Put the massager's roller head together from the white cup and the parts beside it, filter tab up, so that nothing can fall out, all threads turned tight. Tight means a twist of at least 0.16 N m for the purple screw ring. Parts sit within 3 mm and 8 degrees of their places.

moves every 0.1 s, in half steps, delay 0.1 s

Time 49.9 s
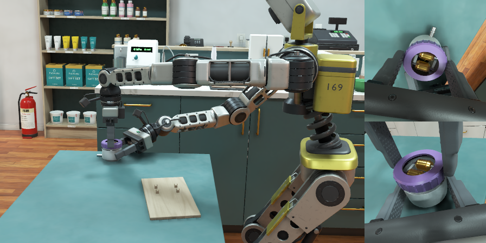C515 R442616595421531446444500583064e551590650 L442607595500600500500500600068e502542556

L501500499499614499500
L501500499499614499500
L500500497499614499500
L500500497500614500500
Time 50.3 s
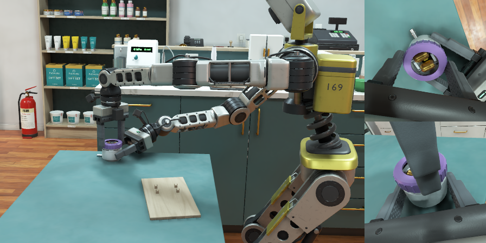C515 R442616594422531446444500583064e551590650 L442607596500600500583500556068e502542556

L500500497500614500500
L499500496499616499500
L499500496499616499500
L499500496500614500500
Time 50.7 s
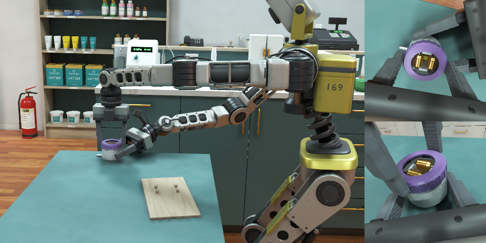C515 R441616594422531446444500583064e551590650 L443607596500600500597500474068e502543556

R501500501500500500500 L499500496500614500500
L497500497499614501500
R501500501 L497502497499614501500
L497502497500614500500
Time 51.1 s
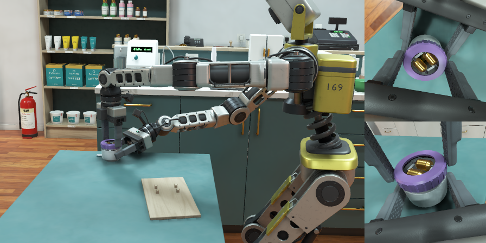C515 R441615594421531446444501583064e551590650 L443607596500600500553500415068e502543555

L497502497500614500500
L497502497499608501500
L497502497499568501500
L499500499499524501500
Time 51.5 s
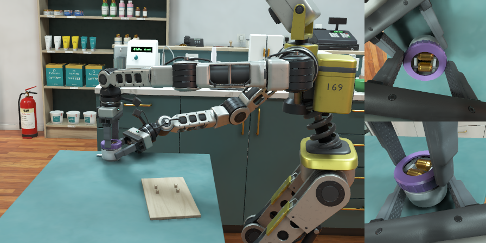C515 R441615595421531446444501583064e551590650 L443607595501600501473501404068e502543555

L497500500
hold
hold
L497500497499500501511
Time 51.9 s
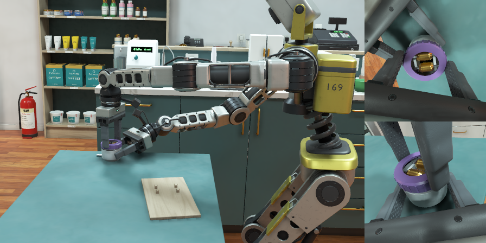C515 R441615595421531447444501583064e551590650 L443607595501600500462501407068e502543556

hold
hold
hold
L500500503500490500500
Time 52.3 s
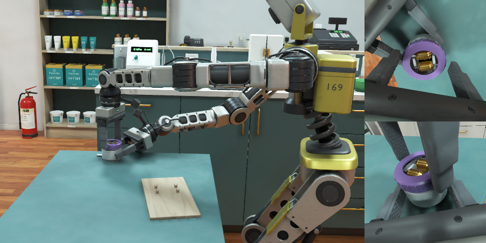C515 R442615595421531446444500583064e551590650 L442608595500600500462500407079e502543556

L500500503500452500500
L500500500500410500500
L500500500499390501500
L500500500499386501500e501492499
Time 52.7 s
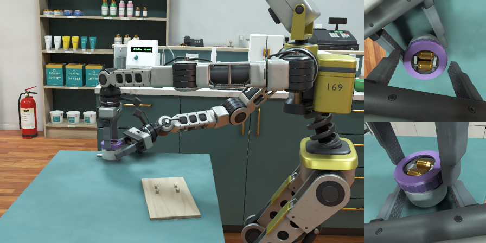C515 R442615595421531446444500583064e551590650 L442608595500600500496500400079e502543556

L501500501501386501500
L500500500501386501500
L499500499500386500500
L500500500500386500500
